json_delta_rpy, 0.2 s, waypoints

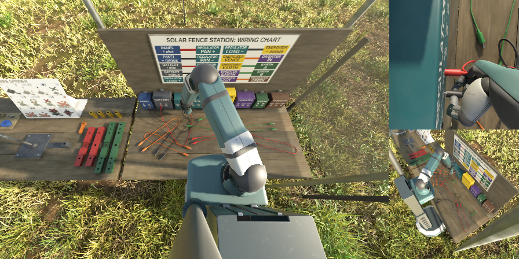R 595 271 66, 58 57 -58, -29 -52 -80, 1, tips 13 35 107, 19 56 108, 7 45 62. Base. Head 0 64. Camera 0 174 899, 44 0 -90, 0 -100 0

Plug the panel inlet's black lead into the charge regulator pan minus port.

{"arm": {"position": {"x": 14.0, "y": 3.2, "z": 2.0}, "rotation": {"roll": 0.1, "pitch": -0.4, "yaw": 0.1}, "grip": 0.00, "thumb": {"thumb_x": 7.8, "thumb_y": 24.2, "thumb_z": -16.8}, "index": {"index_x": 4.7, "index_y": -23.0, "index_z": -16.9}, "middle": {"middle_x": 0.0, "middle_y": 0.0, "middle_z": 0.1}}}
